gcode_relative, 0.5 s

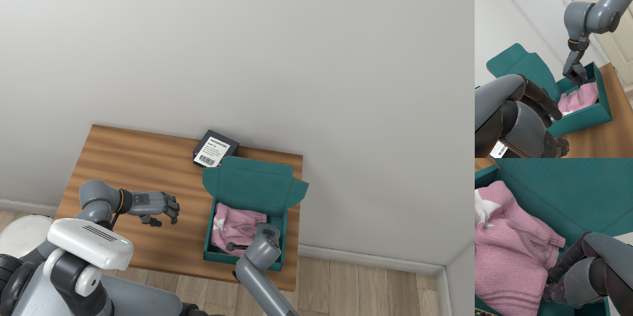R 478 -257 30, 0 -1 -100, 100 -5 0, 0, tips 15 39 125, 24 53 126, 6 44 74, -13 40 66. L 419 15 152, 15 -31 -94, -44 83 -34, 25, tips 17 -26 124, 25 -67 125, 6 -68 125, -14 -68 121. Base. Camera -161 -246 1323, 59 8 -81, 24 -97 8

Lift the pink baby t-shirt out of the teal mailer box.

T1 G91 G1 X19.6 Y2.1 Z2.7 A0.1 B-0.7 C0.0 S0.0
T1 M100 (thumb) 1.4 12.4 -7.0
T1 M100 (index) -0.9 -11.9 -8.0
T1 M100 (middle) 0.0 0.5 -4.1
T1 M100 (ring) -0.1 0.1 -4.2
T2 G91 G1 X0.0 Y0.0 Z0.0 A0.0 B0.0 C0.0 S25.3
